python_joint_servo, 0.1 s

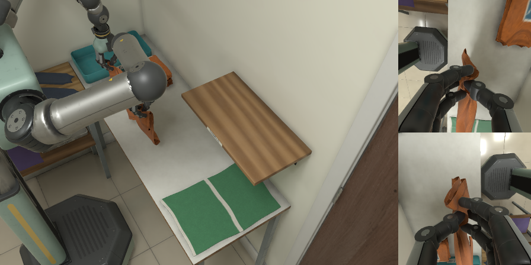R joints 119 28 -113 123 -69 16 3, 430 -110 1064, 0 -1 -100, -100 0 0, 0, tips 0 -8 144, 23 0 144, 0 10 148, -23 -2 145. L joints 120 42 -116 126 -72 14 -7, 432 187 1062, 0 -1 -100, 100 2 0, 3, tips 0 7 144, 23 4 144, 0 -13 147, -23 -2 145. Torso joints 803. Base. Camera 105 -1029 2130, 33 53 -78, 85 -52 1
right.servo_j([2.077, 0.489, -1.979, 2.146, -1.205, 0.281, 0.047])
right.gripper.move(0.000)
right.move_thumb(0.000, -0.008, 0.144)
right.move_index(0.023, 0.000, 0.144)
right.move_middle(0.000, 0.010, 0.148)
right.move_ring(-0.023, -0.002, 0.145)
left.servo_j([2.087, 0.726, -2.019, 2.204, -1.263, 0.247, -0.123])
left.gripper.move(0.003)
left.move_thumb(0.000, 0.007, 0.144)
left.move_index(0.023, 0.004, 0.144)
left.move_middle(0.000, -0.013, 0.147)
left.move_ring(-0.023, -0.002, 0.145)
torso.move(0.803)
base.move(0.000, 0.000, 0.000)

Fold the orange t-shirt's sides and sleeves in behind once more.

right.servo_j([2.077, 0.490, -1.979, 2.147, -1.205, 0.281, 0.048])
right.move_thumb(0.000, 0.001, 0.139)
right.move_index(0.023, -0.001, 0.144)
right.move_middle(0.000, 0.001, 0.144)
right.move_ring(-0.023, -0.004, 0.144)
left.servo_j([2.088, 0.726, -2.019, 2.205, -1.263, 0.247, -0.122])
left.gripper.move(0.000)
left.move_thumb(0.000, -0.002, 0.140)
left.move_index(0.023, 0.005, 0.144)
left.move_middle(0.000, -0.006, 0.144)
left.move_ring(-0.023, 0.001, 0.144)
